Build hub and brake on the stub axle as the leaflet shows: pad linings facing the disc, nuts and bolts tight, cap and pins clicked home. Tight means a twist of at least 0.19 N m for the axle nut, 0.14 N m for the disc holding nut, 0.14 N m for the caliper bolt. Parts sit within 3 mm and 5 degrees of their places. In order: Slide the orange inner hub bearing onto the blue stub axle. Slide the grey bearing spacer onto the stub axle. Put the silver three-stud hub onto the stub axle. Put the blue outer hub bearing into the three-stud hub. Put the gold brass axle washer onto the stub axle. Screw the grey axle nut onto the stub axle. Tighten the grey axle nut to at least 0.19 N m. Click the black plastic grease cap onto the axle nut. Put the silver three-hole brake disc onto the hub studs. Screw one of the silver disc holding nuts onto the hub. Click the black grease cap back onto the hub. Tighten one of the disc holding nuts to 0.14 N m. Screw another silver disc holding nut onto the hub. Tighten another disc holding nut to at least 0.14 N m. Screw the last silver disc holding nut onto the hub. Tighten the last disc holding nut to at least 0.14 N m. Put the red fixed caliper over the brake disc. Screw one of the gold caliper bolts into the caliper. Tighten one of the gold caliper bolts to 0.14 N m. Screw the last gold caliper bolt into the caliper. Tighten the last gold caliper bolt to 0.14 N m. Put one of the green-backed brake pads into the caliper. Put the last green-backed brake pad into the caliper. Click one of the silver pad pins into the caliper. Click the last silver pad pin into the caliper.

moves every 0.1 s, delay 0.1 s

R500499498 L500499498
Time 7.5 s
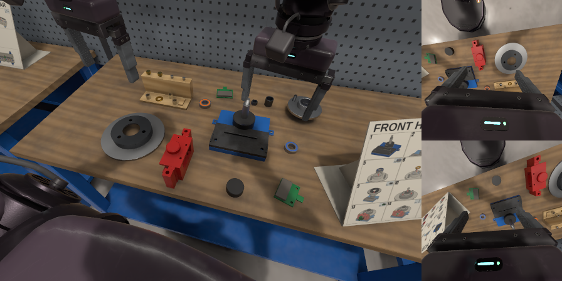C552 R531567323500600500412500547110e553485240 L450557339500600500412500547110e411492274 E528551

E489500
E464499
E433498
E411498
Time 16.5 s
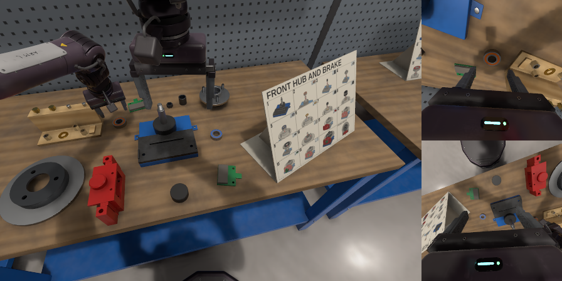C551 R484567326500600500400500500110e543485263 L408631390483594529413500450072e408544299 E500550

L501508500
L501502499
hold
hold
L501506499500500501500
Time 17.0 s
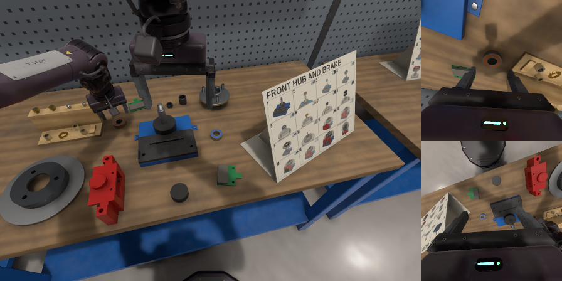C551 R484567326500600500400500500110e543485263 L408634391483594530413500450072e408546300 E500550

L501513499
L501519498
L501521499
L501517498
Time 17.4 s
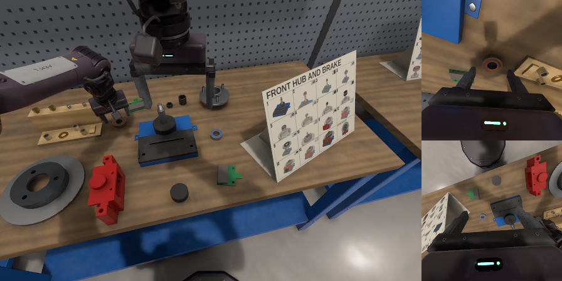C551 R484567326500600500400500500110e543485263 L408641391483594529413499450072e410550301 E500550

L501511498
hold
L501500499
L501499499500500500460
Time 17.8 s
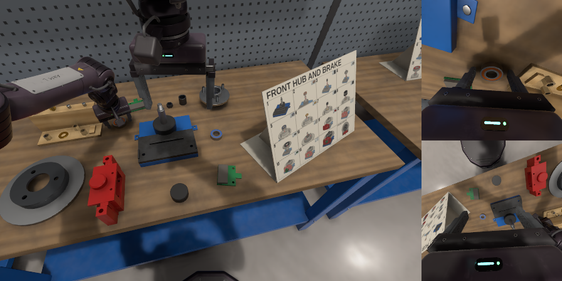C551 R484567326500600500400500500110e543485263 L408645391483594530413499450072e410552301 E500550

L501499498500500500460
L501499498500500500460
hold
L501498498500500500460
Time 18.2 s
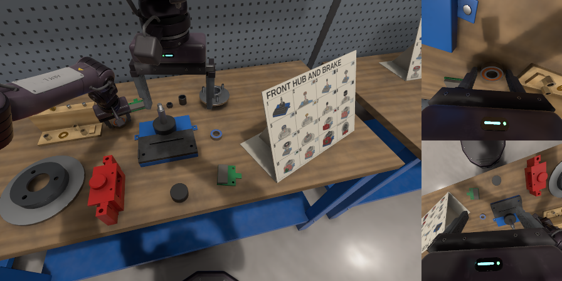C551 R484567326500600500400500500110e543485263 L408645391483594529413500450052e410552301 E500550

L501498498500500500490
L501498498501500500490
L501498498501500500490
hold
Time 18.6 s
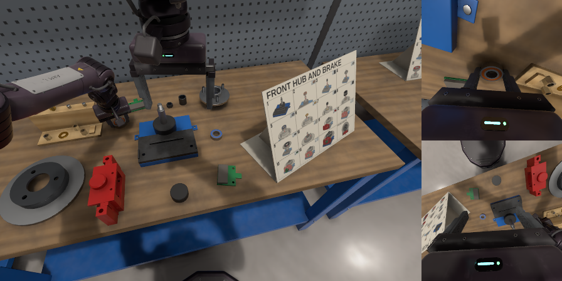C551 R484567326500600500400500500110e543485263 L408645391483594530413500450051e409552301 E500550

hold
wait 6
L501498499
hold
L501498498
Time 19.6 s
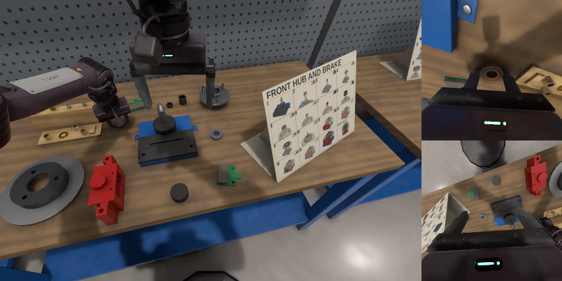C551 R484567326500600500400500500110e543485263 L408645391483594530413500450051e410552301 E500550

hold
hold
L501489498
L502478498
L506466497499502500500
